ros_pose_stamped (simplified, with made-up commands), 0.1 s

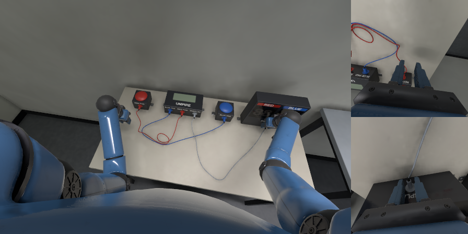R 616 -450 53, 34 0 -94, 0 100 0, 28. L 462 349 144, 21 0 -98, 1 100 0, 28. Base. Camera 97 12 869, 51 9 -85, 17 -99 0
right_pose: {position: {x: 0.6157, y: -0.4500, z: 0.0527}, orientation: {x: -0.001, y: 0.985, z: 0.000, w: 0.171}}
right_gripper: {position: 0.0281}
left_pose: {position: {x: 0.4623, y: 0.3489, z: 0.1436}, orientation: {x: 0.003, y: 0.994, z: -0.002, w: 0.108}}
left_gripper: {position: 0.0285}
base: {forward: 0.0000, left: 0.0000, turn_left: 0.000}

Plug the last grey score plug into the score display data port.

right_pose: {position: {x: 0.6124, y: -0.4502, z: 0.0562}, orientation: {x: -0.001, y: 0.985, z: 0.000, w: 0.170}}
right_gripper: {position: 0.0391}
left_pose: {position: {x: 0.4626, y: 0.3489, z: 0.1433}, orientation: {x: 0.003, y: 0.994, z: -0.002, w: 0.108}}
base: {forward: 0.0002, left: 0.0000, turn_left: 0.000}
